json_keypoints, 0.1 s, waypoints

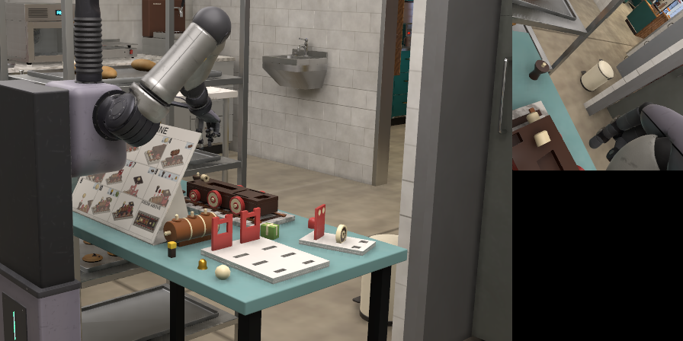R 435 39 193, -1 1 -100, 94 34 0, 20, tips 12 17 105, 13 62 106, 5 37 62, -8 34 55. Base. Camera -897 -1678 615, 65 73 -22, 75 -66 2
{"arm": {"points": [435.8, 37.2, 312.6, 416.3, 32.2, 192.7, 453.4, 45.8, 192.6], "thumb": [12.3, 17.1, 104.5], "index": [13.0, 61.8, 105.8], "middle": [4.9, 36.7, 61.8], "ring": [-8.3, 34.0, 55.2]}, "base": [0.0, 0.0, 0.000]}

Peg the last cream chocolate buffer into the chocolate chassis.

{"arm": {"points": [464.4, 76.2, 257.6, 444.3, 80.1, 137.7, 483.9, 79.7, 137.6], "thumb": [12.4, 17.0, 104.5], "index": [13.0, 61.6, 105.7], "middle": [4.8, 36.8, 62.0], "ring": [-8.3, 34.0, 55.3]}, "base": [0.2, 0.1, 0.000]}
